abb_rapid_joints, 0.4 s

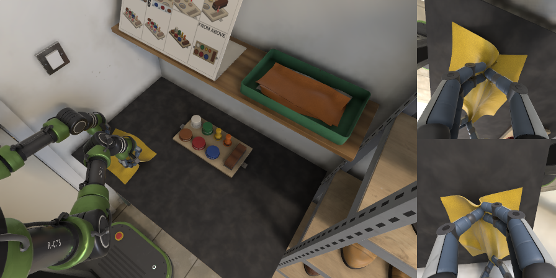R joints -51 8 65 -40 -54 -107, 409 90 54, 0 0 -100, -100 7 0, 0, tips 0 -13 143, 12 -1 144, -12 0 145. L joints 5 -13 88 -8 -35 -167, 418 262 54, 0 0 -100, 97 23 0, 0, tips 0 5 146, 12 -9 146, -12 -7 147. Torso joints 819. Base. Camera 210 -426 991, 43 30 -85, 59 -81 1
T_ROB_R: MoveAbsJ [-50.7,8.2,64.7,-40.1,-54.4,-106.7], vmax, fine, tool0;
T_ROB_R: g_MoveTo 0.0;
T_ROB_R: Set_thumb [0.0,-13.1,143.4];
T_ROB_R: Set_index [11.5,-1.0,144.4];
T_ROB_R: Set_middle [-11.5,-0.5,145.0];
T_ROB_L: MoveAbsJ [5.3,-13.4,87.6,-8.5,-34.8,-167.0], vmax, fine, tool0;
T_ROB_L: g_MoveTo 0.0;
T_ROB_L: Set_thumb [0.0,4.9,145.8];
T_ROB_L: Set_index [11.5,-9.0,146.3];
T_ROB_L: Set_middle [-11.5,-7.1,146.9];
Set_torso [818.7];
Set_base [0.0,0.0,0.0];

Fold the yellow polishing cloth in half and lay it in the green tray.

T_ROB_R: MoveAbsJ [-50.6,7.0,69.2,-38.6,-56.9,-109.3], vmax, fine, tool0;
T_ROB_R: Set_thumb [0.0,-2.9,139.1];
T_ROB_R: Set_index [11.5,-9.3,140.2];
T_ROB_R: Set_middle [-11.5,-9.4,140.9];
T_ROB_L: MoveAbsJ [5.1,-14.3,91.4,-8.2,-37.6,-167.3], vmax, fine, tool0;
T_ROB_L: Set_thumb [0.0,-12.7,135.7];
T_ROB_L: Set_index [11.5,3.3,140.8];
T_ROB_L: Set_middle [-11.5,7.6,139.8];
Set_base [0.0,-0.2,0.0];
